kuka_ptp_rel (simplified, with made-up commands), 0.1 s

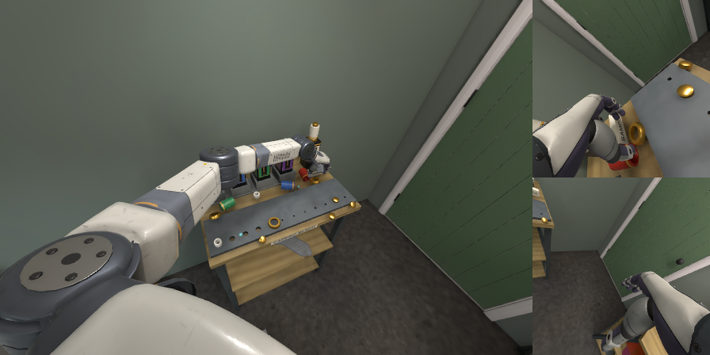R joints -1 142 -33 122 -31 7 162, 427 -456 270, 0 0 -100, 100 0 0, 96, tips 15 -12 123, 21 106 124, 4 106 125, -13 107 122, -28 104 102. L joints 70 23 -80 47 76 -37 -13, 772 181 64, 14 8 -99, -83 55 -7, 56, tips 15 -11 125, 24 -82 125, 7 -82 125, -10 -40 66, -21 -39 59. Torso joints 726. Base. Head 32 44. Camera 119 44 641, 61 38 -69, 53 -85 0

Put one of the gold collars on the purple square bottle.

R: PTP_REL {A1 0.04, A2 0.06, A3 0.00, A4 0.06, A5 0.01, A6 -0.01, A7 0.02}
L: PTP_REL {A1 -0.50, A2 -0.24, A3 0.28, A4 -0.67, A5 0.38, A6 0.59, A7 -0.80}
L: GRIP(55.8)
